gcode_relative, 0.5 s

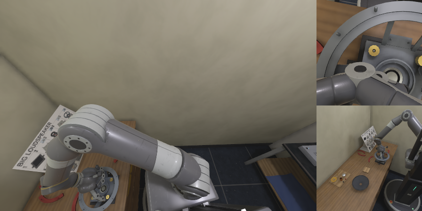R 169 442 63, 3 -39 -92, -100 1 -4, 40, tips 0 30 123, 30 -53 61, 0 94 175, -30 -55 58. Base. Camera 15 142 864, 64 -13 -75, -20 -98 0

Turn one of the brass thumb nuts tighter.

G91 G1 X-11.2 Y6.2 Z4.4 A0.0 B0.0 C0.0 S17.7
M100 (thumb) 0.0 -1.5 -0.8
